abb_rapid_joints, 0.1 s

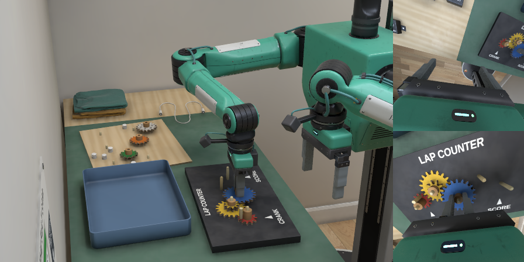R joints 86 7 -94 103 -95 86 -72, 456 90 851, 1 0 -100, -21 -98 0, 21. L joints 116 81 -92 121 106 -108 42, 419 426 1058, 0 0 -100, 0 -100 0, 110. Torso joints 552. Base. Camera 982 1292 1630, -29 -86 -42, -95 33 -1
T_ROB_R: MoveAbsJ [86.1,7.4,-93.9,102.8,-95.2,86.3,-72.3], vmax, fine, tool0;
T_ROB_R: g_MoveTo 20.8;
T_ROB_L: MoveAbsJ [116.0,81.3,-91.9,120.6,106.0,-108.3,41.8], vmax, fine, tool0;
T_ROB_L: g_MoveTo 110.0;
Set_torso [552.2];
Set_base [0.0,0.0,0.0];

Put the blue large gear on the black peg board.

T_ROB_R: g_MoveTo 35.8;
